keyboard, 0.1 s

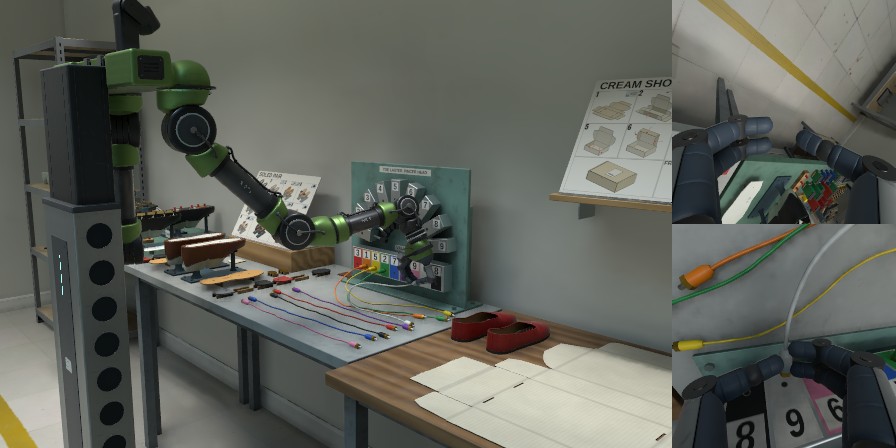R 236 492 1790, -3 96 28, -70 -22 68, 4, tips 0 -9 126, 12 13 131, -12 12 131. L -915 423 2274, -40 88 26, -84 -46 29, 23, tips 0 20 130, 12 -19 130, -12 -19 130. Base. Camera 564, 0 17 99, 100 1 0

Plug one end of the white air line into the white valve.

R> d2 w2 x4
